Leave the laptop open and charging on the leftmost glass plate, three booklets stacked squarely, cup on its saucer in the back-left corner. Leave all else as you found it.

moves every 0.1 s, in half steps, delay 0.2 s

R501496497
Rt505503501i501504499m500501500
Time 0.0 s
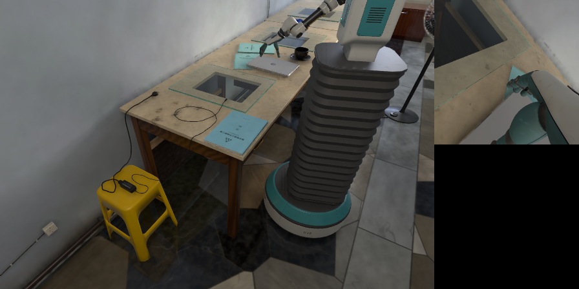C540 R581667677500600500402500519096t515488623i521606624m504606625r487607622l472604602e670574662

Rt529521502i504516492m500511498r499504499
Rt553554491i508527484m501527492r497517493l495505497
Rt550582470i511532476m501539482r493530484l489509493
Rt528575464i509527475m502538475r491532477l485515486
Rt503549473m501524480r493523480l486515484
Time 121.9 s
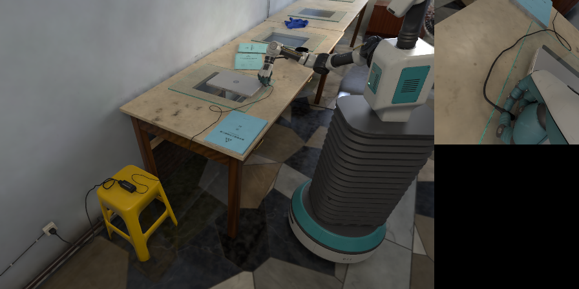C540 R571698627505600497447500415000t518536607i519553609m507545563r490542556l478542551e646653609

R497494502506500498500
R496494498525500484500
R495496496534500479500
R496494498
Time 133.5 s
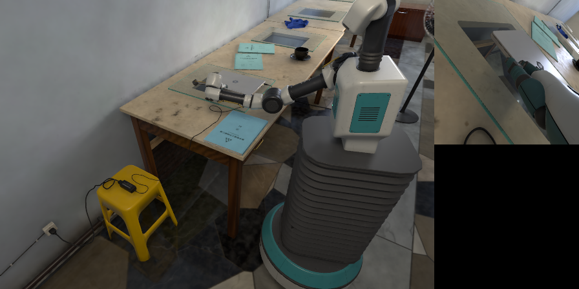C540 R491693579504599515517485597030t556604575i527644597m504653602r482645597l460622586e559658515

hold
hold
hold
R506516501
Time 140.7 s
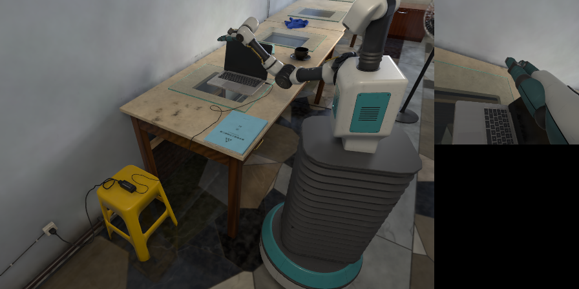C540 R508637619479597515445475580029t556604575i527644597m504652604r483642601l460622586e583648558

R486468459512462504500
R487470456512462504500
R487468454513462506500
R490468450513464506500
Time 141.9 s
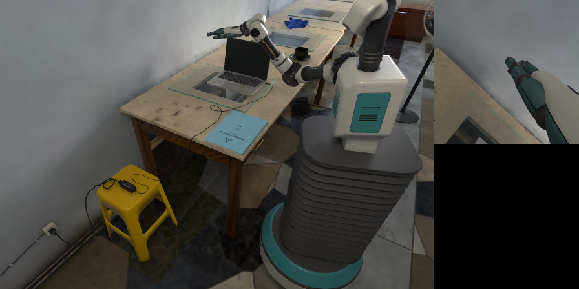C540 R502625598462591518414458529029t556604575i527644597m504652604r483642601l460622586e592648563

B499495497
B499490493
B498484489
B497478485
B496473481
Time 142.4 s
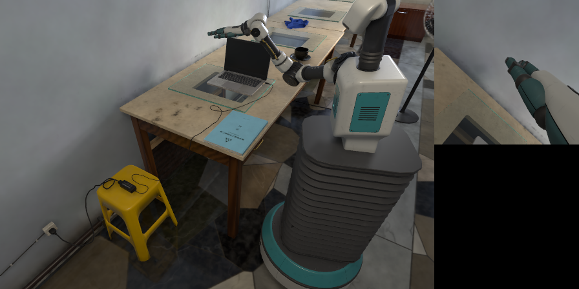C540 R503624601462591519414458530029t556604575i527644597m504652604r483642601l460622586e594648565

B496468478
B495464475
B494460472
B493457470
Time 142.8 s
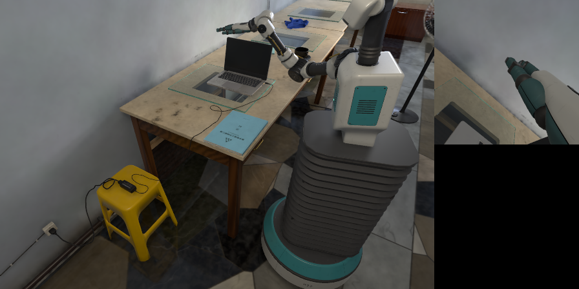C540 R516625618463591520416458535029t556604575i527644597m504652604r483642601l460622586e605648577

B493454468
B493451465
B492448463
B492446463
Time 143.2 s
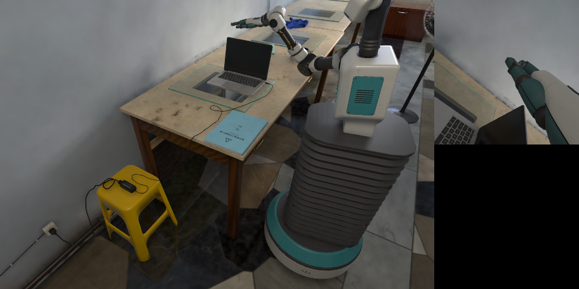C540 R540625647465591524420458543029t556604575i527644597m504652604r483642601l460622586e628648600

B492447463
B492447462
B491446462
B491447463
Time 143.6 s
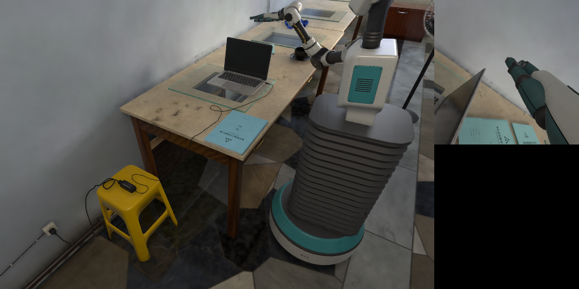C540 R567625673468591527424458550029t556604575i527644597m504652604r483642601l460622586e646648615

B492449464
B493450465
B493453467
B493457470
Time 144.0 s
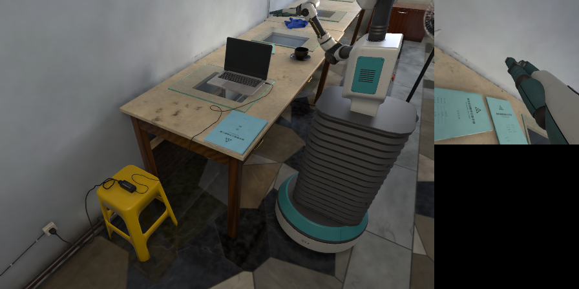C540 R604625701471591531431458559029t556604575i527644597m504652604r483642601l460622586e679648637

B494461473
B495464475
B496468478
B497474482
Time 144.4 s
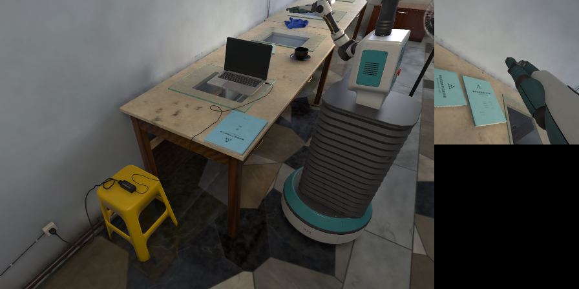C540 R633625719474591533436458565029t556604575i527644597m504652604r483642601l460622586e700648647

B497478485
B498484489
B499490493
B499495496
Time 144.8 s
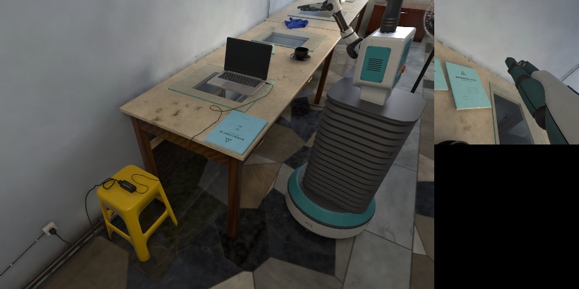C540 R650625729476591534440458568029t556604575i527644597m504652604r483642601l460622586e712648653

hold
hold
hold
hold
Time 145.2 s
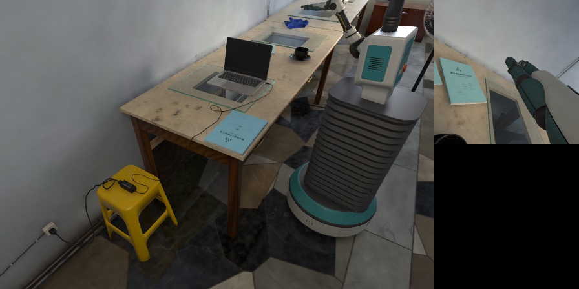C540 R654625730476591535440458568029t556604575i527644597m504652604r483642601l460622586e714648653

Rm500501498r499504495
Rt509495501i499499501
Rt527470513i497495505m500496502r500501498l501501499
Rt526436530i496490508m500492502r502495503l503501499
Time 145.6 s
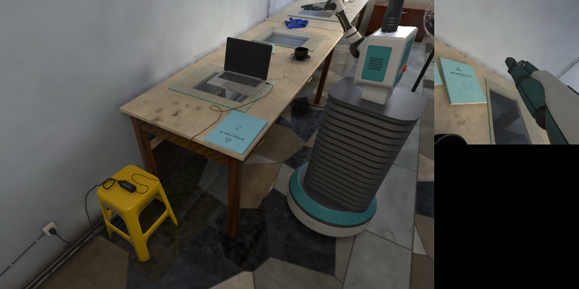C540 R654625730476591535440458569029t556603575i527644597m504651606r483643600l460622586e715648653

Rt498407538i495489508m500480504r504494503l506502499
Rt452397526i497491505m500484500r504487505l508501499
Rt437419505r503495500l506501499
Rt451452491
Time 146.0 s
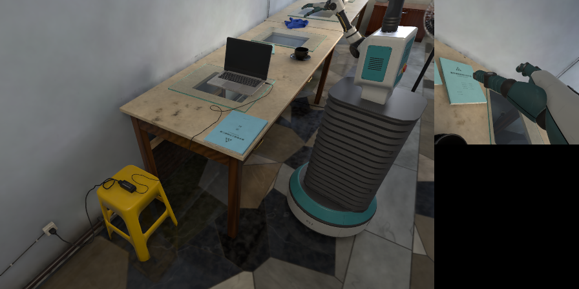C540 R654625730476591535440458568090t577529611i522633605m505635610r485637604l464624584e714648653

Rt475479489r501499499l501501499
Rt490493493r500498500
R501498497t496501499i500497503m499496503r500494505l502498503
R504526502493494493500t498504504i500495505m499495505r500495505l502496505
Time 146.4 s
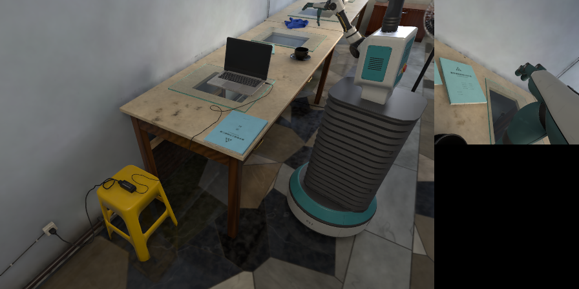C540 R654625730476591535440458568096t519466610i521629607m505630608r488633604l469625584e715648653

R510562508484488482500m500495504r500495504
R515586509480482475500t500503503i500496504m500495504r500495503l501496504
R518590505477480474500t500503502i500496503l501497503
R519588500476478477500t500503502i500497502r500498502
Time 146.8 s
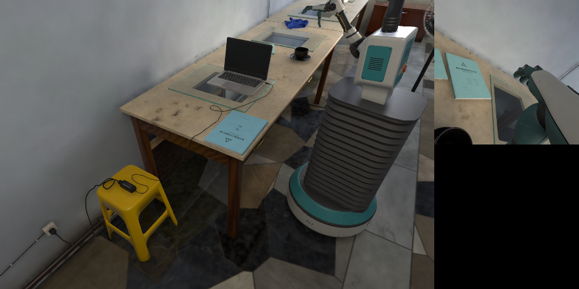C540 R655631731480594529436465568096t515468610i521625611m504626612r488626609l470622588e714648653

R518586495477478479500t500503502i500497502
R520584490478476481500t500499499i500500501
R519580486478474483500t500502501i500498501m500498501
R515554486485482491500t500512506i500493503m500495502
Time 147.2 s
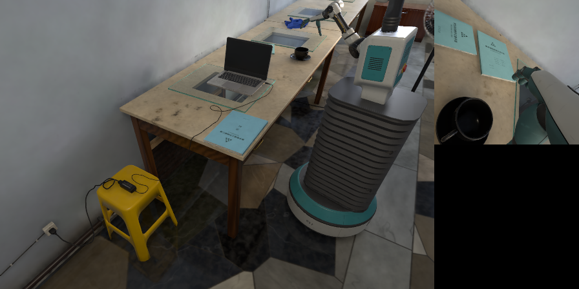C540 R659652731494599510421490560096t515471613i521621614m504623615r488623611l471619591e713649653

R506522491493492497500t500501501i500500499m500501500
R502500496m500502499
hold
hold
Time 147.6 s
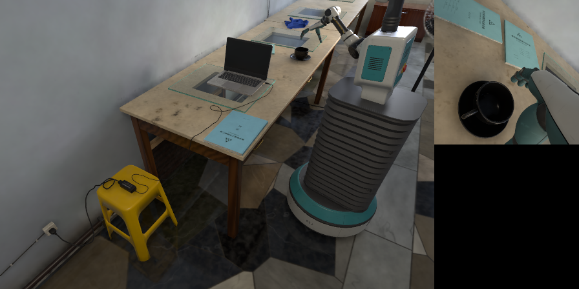C540 R662662729500600500414500552096t515478617i521617616m504620616r488623611l471619591e713649653

R475518513500494500500i500501500
R450540529500488500500t500504503i500497503m500495504r500495504l500497503
R439554534500484500500t500505503
R447552529502486499500i500497502m500498502r500496503l500497503
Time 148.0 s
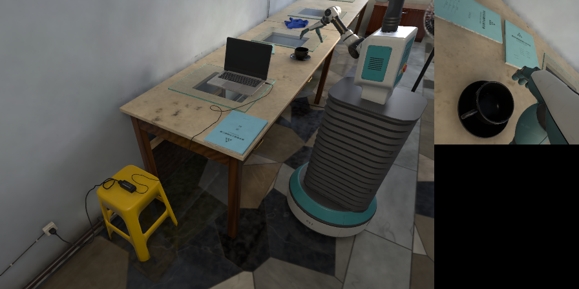C540 R661663730500600500414499551096t515472613i521621614m504623615r488623611l471619591e711649653

R469554515t500506502i500497501m500499499
R488556503502496499500t500500499i500498501m500499500
R501558497t500502501i500497502m500497502
R501554497t501513505i500491504m500494503
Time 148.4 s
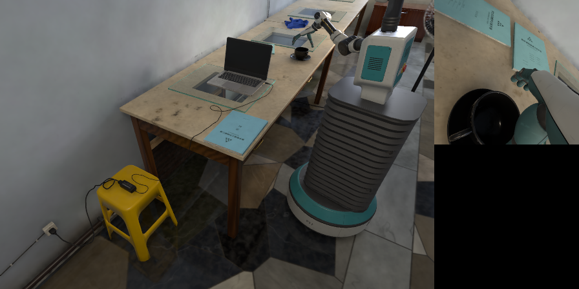C540 R650676736500600500409500542096t515478617i521617617m504618617r488618615l471615594e696646654

R500534496t500500501i500501500m500501500
Rt500496499i500503499m500502499
Rm500503499
hold
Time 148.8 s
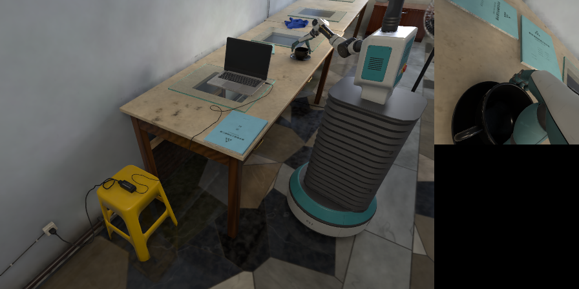C540 R650686736500600500409500542096t515483619i521614619m504616619r488618615l471615594e695648653

hold
Rt500505503i500494504m500495504r500494504l500496504
hold
Ri500493504m500495503r500494504l501495504
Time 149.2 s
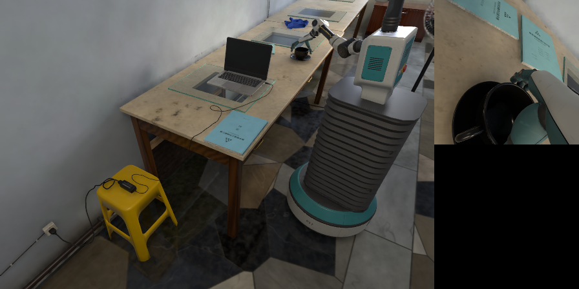C540 R650686736500600500409500542096t515477617i521617618m504617619r488618615l471615594e696648653

Rt500503501i500492504m500494503r500493503l501496503
Rt500507503i500493503m500494503r500493503l500496503
Ri500497501m500494502r500494502l500494504
Rt500501501i500500499m500494501r500495501l500494504
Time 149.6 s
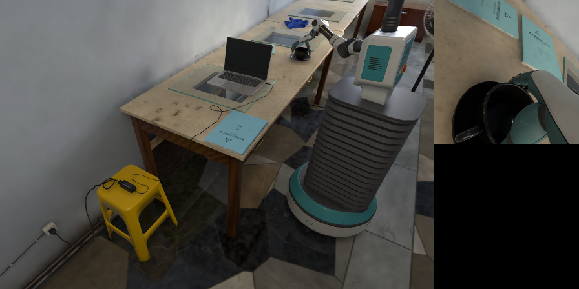C540 R650686736500600500409500542096t515483620i521609623m504610623r488609620l472609599e696648653

Rt500499499m500495500r500495500l500495503
Rm500494501r500496500
Ri500502499m500494500r500496500
Ri500503499m500495500r500495500
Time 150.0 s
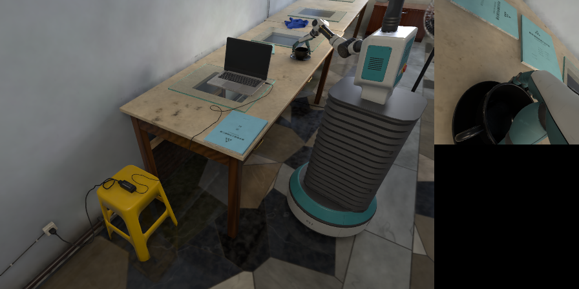C540 R650686736500600500409500542096t515483621i521608622m504603625r488602622l472602603e696648653

Rt500506502i499500500m500499500r499500500l500499501
Rt501520505i499492503m500496501
Rt501533505i499484504m500492501r500503500
Rt501533503i500484503m500488500
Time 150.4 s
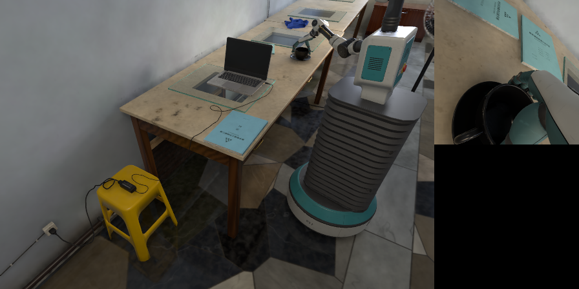C540 R650686736500600500409500542096t515488622i521608623m504600625r487600622l472601604e696648653

Rt500529502i500484503m500484499r500499500
Rm501482500r500498500
Rt499527502r500494501
Rr501494501
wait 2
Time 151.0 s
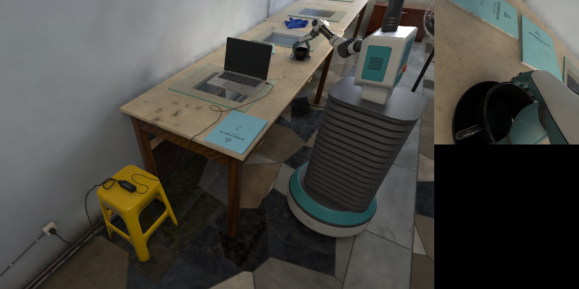C540 R650685736500600500409500542095t516493623i521604623m504602625r487600622l472599605e696648653

R501476497
R501454497
R501426497t498528502
R500416493500502500500
R498426482500510500500
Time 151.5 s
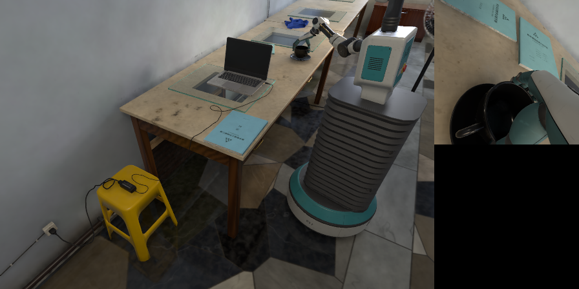C540 R650681736500600500409500542096t516493624i521605623m504602625r487601622l472599605e695647653

R495446470500520500500t497528502i499484504
R491474456500530500500
R488490446500536500500
R487500442500540500500
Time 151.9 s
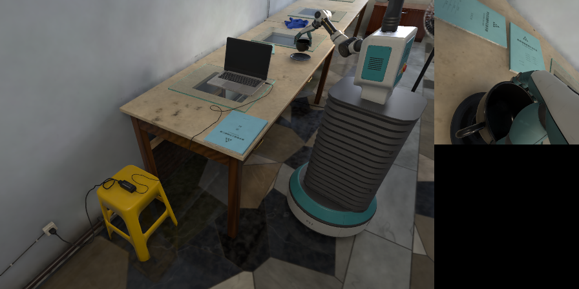C540 R650669733500600500414500550096t516492623i521605623m504602625r487601622l472599605e697647653

R486500440500540500500t496527502
R487498442500540500500
R485498443498540501500
R488498444500540500500
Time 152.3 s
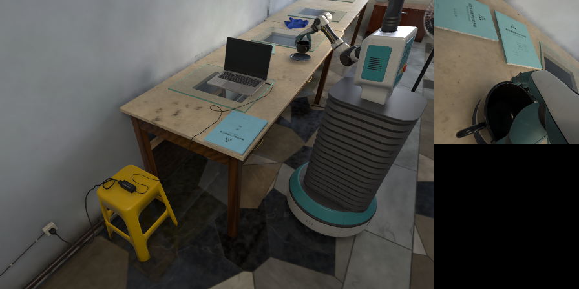C540 R647669722500600500430500572096t515492623i521606623m504603625r487601622l472599605e700659647

R488498446500538500500
R493496462500526500500
hold
hold
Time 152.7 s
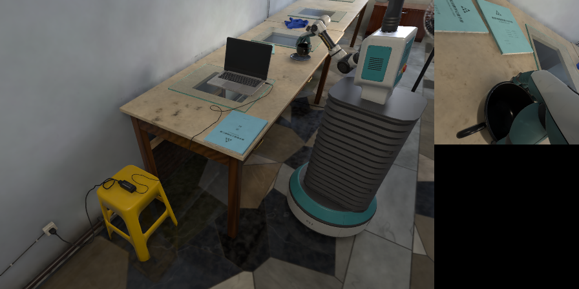C540 R644669711499600500453499588096t515492623i521606623m504603625r487601622l472599605e695668638

hold
Rt497526502i499482504
hold
B499502500
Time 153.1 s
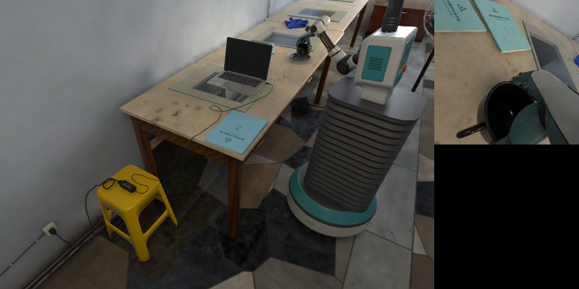C540 R645670711500600500454500589096t515492623i521606623m504603625r487601622l472599605e695668638

B498506500
B497512500
B496517500
B495521500
Rt496525502r501493501 B493525501
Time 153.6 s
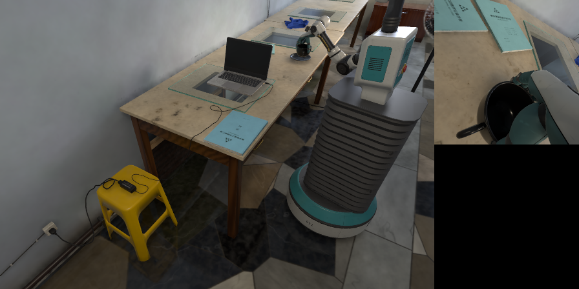C540 R643670708500600500454500589096t515492623i521606623m504603625r487601622l472599605e692668634

B492530501
B491534500
B490538500
B489541501
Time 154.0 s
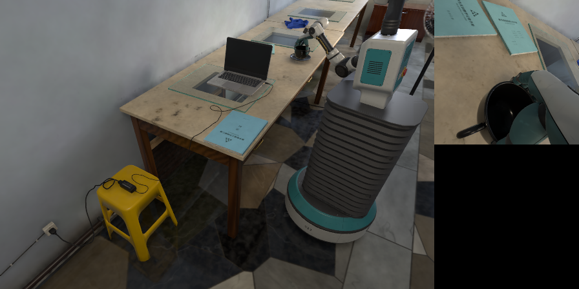C540 R638670699500600500454500589096t515492623i521606623m504603625r487601622l472599605e688668626

B488546501
B487550501
B486553501
B485555501
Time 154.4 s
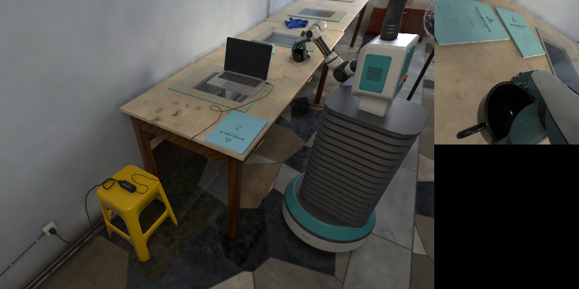C540 R630670683500600500453500589096t514492623i521606623m504603626r487601622l472599605e680668610

Rt497524502i498481504 B484559501
B483562501
B483563501
B482566501
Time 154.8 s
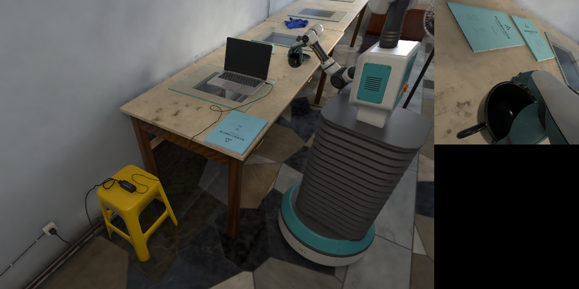C540 R619670662500600500453500588096t514492623i521606623m504603626r487601622l472599605e669668589

B482568501
B482569501
B481570501
B481571501
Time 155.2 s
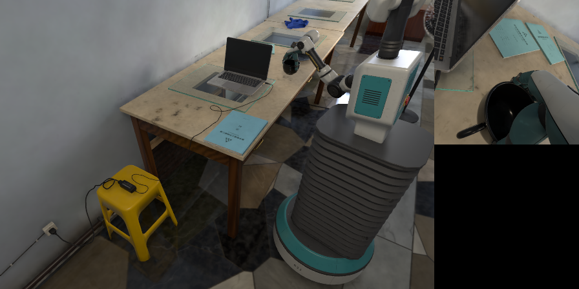C540 R605670636500600500453500588096t514492623i521606623m504602626r487601622l472599605e655668563

B481572501
R500494496 B481572501
B480573501
B480572501
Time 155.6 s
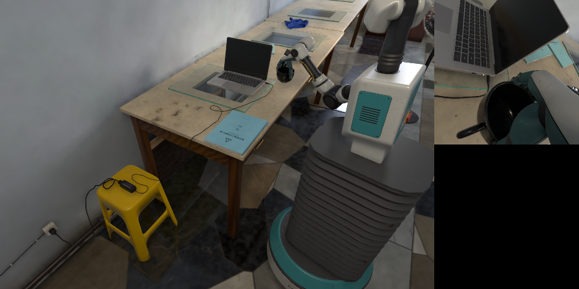C540 R589669605500600500453500588096t514492623i521606623m504602626r487601622l472599605e638668529

B481570501
B482570501
B482568501
B482567501
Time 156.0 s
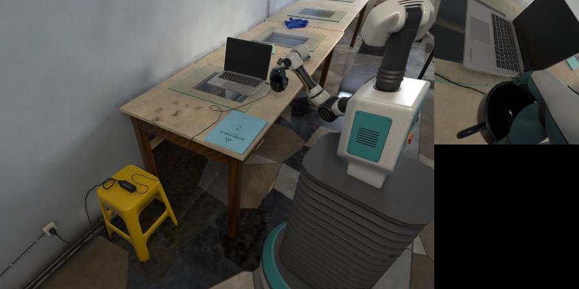C540 R576669580500600500452500588096t514492623i521606623m504602626r487601622l472599605e627668508

B483565501
B483563501
B484560501
B485557501
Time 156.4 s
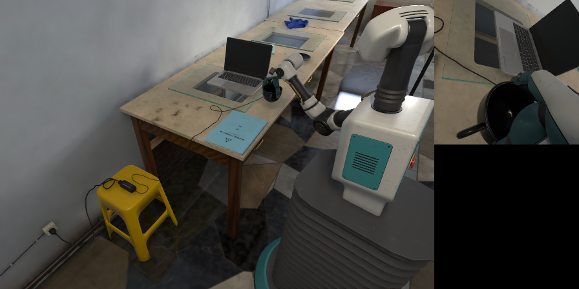C540 R562669554500600500452500588096t514492623i521606623m504602626r487601622l472599605e614668482

B486554500
Rt498524502m502480500r502492502 B486551500
B487547501
B488543501
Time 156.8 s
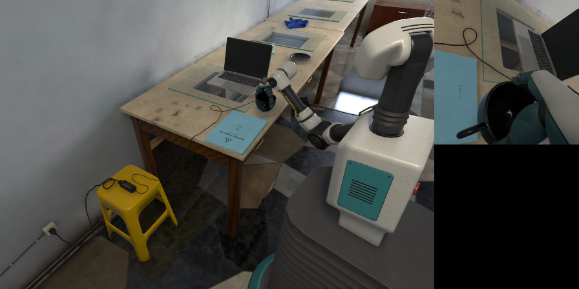C540 R550670529500600500452500588096t514492623i521606623m504602626r487601622l472599605e600668454

Rm501481500r501494501 B489539501
B490536500
B492531500
B493527500
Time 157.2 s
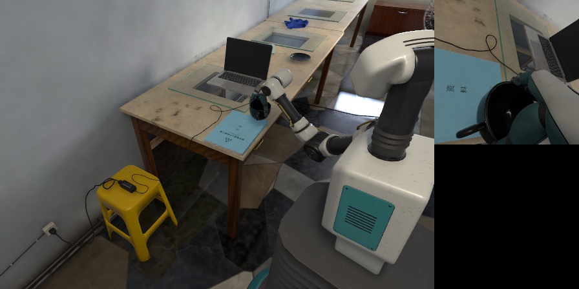C540 R541670512500600500452500588096t515492623i521606623m505602626r488601622l472599605e592668438

B494522501
B495518501
B497513500
B498508500
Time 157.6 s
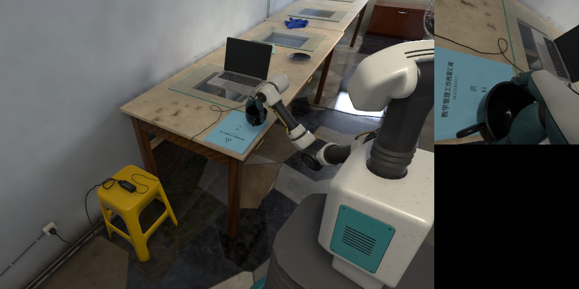C540 R537670503500600500452500588096t515492623i521606623m505602626r488601622l472599605e588668431

hold
B502501500
B507502500
B512503500
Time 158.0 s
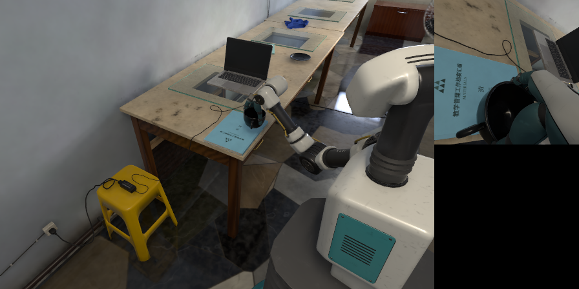C540 R535670499500600500452500588096t515492623i521606623m505602626r488601622l472599605e586668428

B518504500
B523505500
B527507500
B531508500
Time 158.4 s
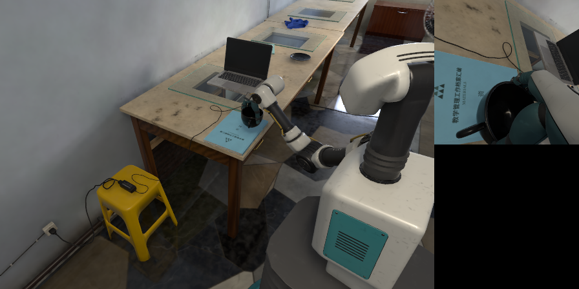C540 R531669501500600500452500588096t515492623i521606623m505602626r488601622l472599605e582668429

B536508500
B540509500
B543510500
B545511500
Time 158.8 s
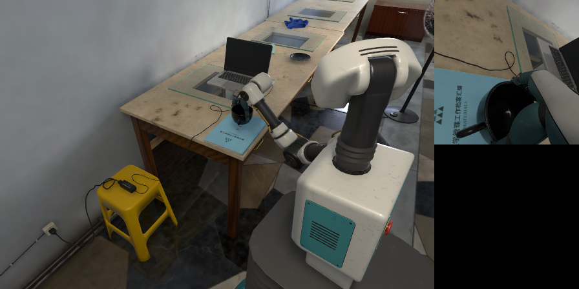C540 R519669507500600500452500588096t515492623i521606623m505602626r488601622l472599605e570668436

B548511500
Rt498525502m500481500 B550512500
B552512500
B553512501
